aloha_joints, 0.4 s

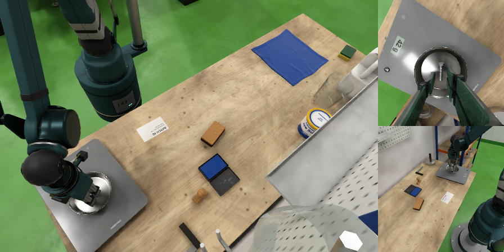R joints 34 16 138 0 90 22, 548 -346 78, 0 0 -100, 82 57 0, 35. Torso joints 172. Camera 867 -208 903, -34 34 -88, 62 78 6
[0.588, 0.273, 2.416, -0.001, 1.570, 0.376, 0.21, 0.172]

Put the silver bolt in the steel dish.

[0.589, 0.163, 2.272, -0.001, 1.572, 0.375, 0.46, 0.172]
